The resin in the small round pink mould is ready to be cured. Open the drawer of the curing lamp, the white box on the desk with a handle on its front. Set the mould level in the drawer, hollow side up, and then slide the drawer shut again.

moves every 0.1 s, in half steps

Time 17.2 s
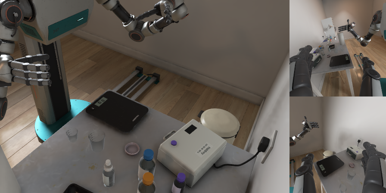C540 R428613416595507531532482407126t500425645i523574647m500574647r477574647e357680438 L515614524451507413418531549126t500576645i523426647m500426647r477426647e501672609

hold
R511506501497502503500t500506500i500494500m500494500r500494500
R528516501491502508500t500511500i500489500m500489500r500489500
R548526502484504512500t500511500i500489500m500489500r500489500
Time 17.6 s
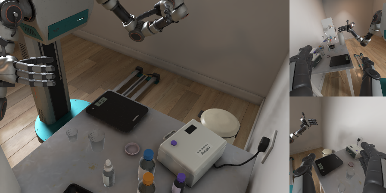C540 R432616416595512530532479407116t500432646i523566647m500566647r477566647e357680437 L515614524451507413418531549126t500576645i523426647m500426647r477426647e501672609

R566534505478506517500t500510499i500490499m500490499r500490499
R578540505475508520500t500507499i500489499m500489499r500489499
R583544505473510521500t500506500i500489500m500489500r500489500
R583544505473510521500t500506500i500488500m500488500r500488500
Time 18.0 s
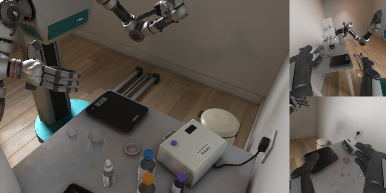C540 R450625417593532520531467411095t500440645i523553646m500553646r477553646e359677432 L515614524451507413418531549126t500576645i523426647m500426647r477426647e501672609

R583544505472508523500t500507500i500487500m500487500r500487500e526480469
R583544505471508521500t500508500i500488500m500488500r500488500e533480468
R585544507472510520500t500509500i500488500m500488500r500488500e538478468
R585544507473510521500t500509499i500488500m500488500r500488500e547476468
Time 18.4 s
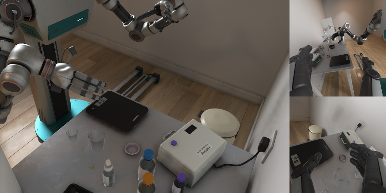C540 R468636418587549506532454417073t500448645i523539647m500539647r477539647e366672425 L515614524451507413418531549126t500576645i523426647m500426647r477426647e501673609

R583544505472510523500t500510500i500488500m500488500r500488500e558476472
R585544507472510523500t500511500i500488500m500488500r500488500e568478476
R585544507473508521500t500511500i500488500m500488500r500488500e574482484
R585544507473508521500t500511500i500488500m500488500r500488500e578484494
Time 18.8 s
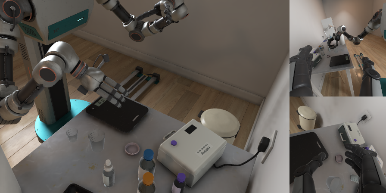C540 R487646419577563490536444425048t500459645i523525647m500525647r477525647e380668420 L515614524451507413418531549126t500576645i523426647m500426647r477426647e501673609

R585546507471508521500t500512500i500494500m500494500r500494500e582484501
R585546504471508521500t500512500i500495500m500495500r500495500e583482505
R585544504473508521500t500512500i500496500m500496500r500496500e582478507
R581544500475508520500t500513500e573458491
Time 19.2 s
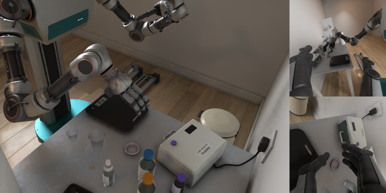C540 R505656419565571472542436436029t500472645i523518647m500518647r477518647e398663421 L515614524451507413418531549126t500576645i523426647m500426647r477426647e501672609

R577544495474508519500t500502500i500499500m500499500r500499500e565440476
R573542488475508517500t500507498i500496499m500496499r500496499e565436479
R570540485476508519500t500503500i500499500m500499500r500499500e567438491
R559534487479506516500t500505499i500498500m500498500r500498500e561446499
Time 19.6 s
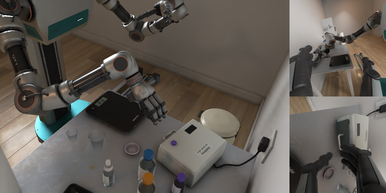C540 R521666416552572455548431446020t500478645i523516646m500516646r477516646e413650417 L515614524451507413418531549126t500576645i523426647m500426647r477426647e501673609

R543526491485504511500t500511496i500495498m500495498r500495498e545460502
R524516494493502507500t500502500i500501500m500501500r500501500e528474501
R510506496t500503500i500499500m500499500r500499500e510486499
Rt500498502i500503501m500503501r500503501
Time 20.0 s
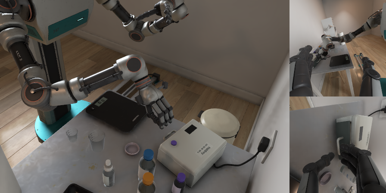C540 R525669415548572450550431448015t500482644i523515646m500515646r477515646e419644417 L515614524451507413418531549126t500576645i523426647m500426647r477426647e501672609

hold
hold
R506508495
R516520485e507486496
R524526481i500501500m500501500r500501500e512476492
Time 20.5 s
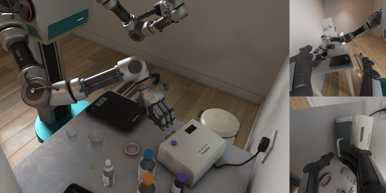C540 R527671413548572450550431448017t500481645i523516646m500516646r477516646e420643417 L515614524451507413418531549126t500576645i523426647m500426647r477426647e501672609

R521524481e509476492
R515522484e507478493
R513520485e507476493
R509514489e507484496
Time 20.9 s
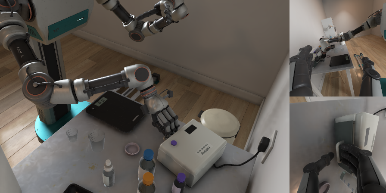C540 R531676409548572450550431448018t500481645i523517646m500517646r477517646e422638416 L515614524451507413418531549126t500576645i523426647m500426647r477426647e501672609

R504506496e501494499
hold
R500502500
Ri500499500
Rt500505500i500499500m500495500r500495500
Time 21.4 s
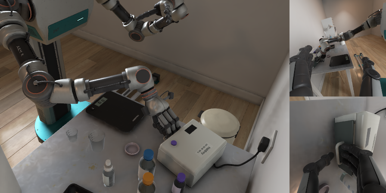C540 R531676409548572450550431448018t500481645i523518647m500517646r477517646e422637415 L515614524451507413418531549126t500576645i523426647m500426647r477426647e501672609

Ri500500501e502490496
Rt500505500i500499500
Rt500505500i500499500m500495500r500495500
Rt500505500m500495500r500495500
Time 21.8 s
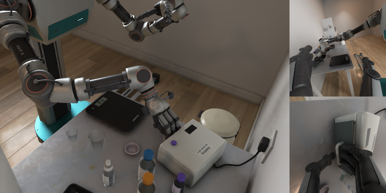C540 R532676409549572450550430448008t500486645i523519647m500512646r477513647e423636415 L515614524451507413418531549126t500576645i523426647m500426647r477426647e501673609

Rt500505500m500495500r500494500
Rt500499500m500499500r500494500
Rt500499499r500493499
Rt500506498i500496499m500496499r500495498
Rt500515494i500492497m500492497r500493496
Rt500522489i500488496m500489495r500489494
Rt500522489m500489495
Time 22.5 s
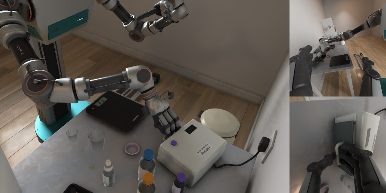C540 R532676409549572450550430449002t500489645i523518647m500509647r477510647e423636415 L515614524451507413418531549126t500576645i523426647m500426647r477426647e501673609

Ri500487495
R497502500r500489495e502488496
R490502509
R478500520
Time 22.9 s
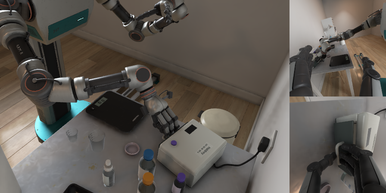C540 R530677411549572450550430449002t500489645i523518647m500509647r477510647e422634414 L515614524451507413418531549126t500576645i523426647m500426647r477426647e501672609

R469500531
R461502538
R457502542
R455502543
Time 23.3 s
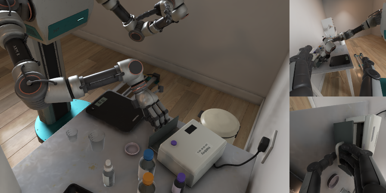C540 R521677419549571450550430449002t500489645i523518646m500509647r477510647e418636412 L515614524451507413418531549126t500576645i523426647m500426647r477426647e501672609

R458502543
R460502542
R466502534
R475502526
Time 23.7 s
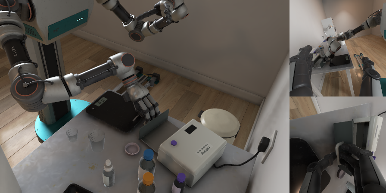C540 R513676428549571450550430449002t500489645i523518646m500509647r477510647e415637411 L515614524451507413418531549126t500576645i523426647m500426647r477426647e501672609

R485502516
R494502508
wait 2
Rt500519490i500488496
Rt500510496i500494498m500495498r500495498
Rt500499500i500501500m500501500r500501500
hold
